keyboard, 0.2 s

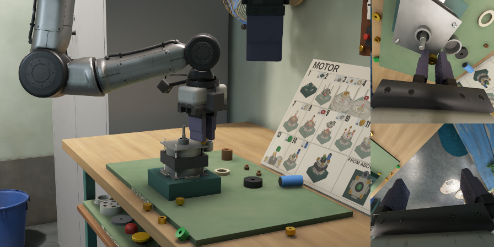R 93 58 708, 0 100 0, -10 0 -99, 94. L 37 281 1203, 0 100 0, 73 0 68, 16. Base. Camera 418, 0 21 98, 100 0 0

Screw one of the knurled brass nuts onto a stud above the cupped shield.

L> f1 x7
